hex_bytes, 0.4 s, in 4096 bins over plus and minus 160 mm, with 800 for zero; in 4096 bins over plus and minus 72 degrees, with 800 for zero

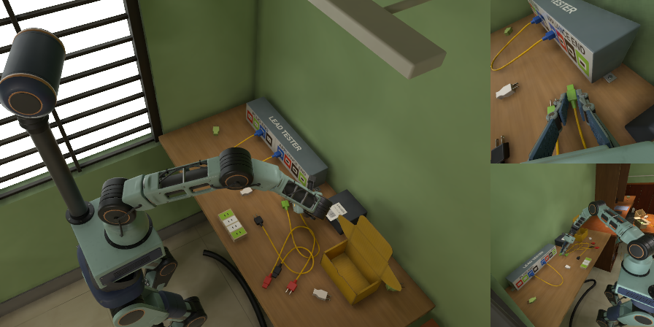R 213 1354 974, -13 74 66, 98 0 19, 21. Base. Camera 1378, 1 76 64, 100 -1 0

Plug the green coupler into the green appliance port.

8987F57957C67C782DFFF800800800
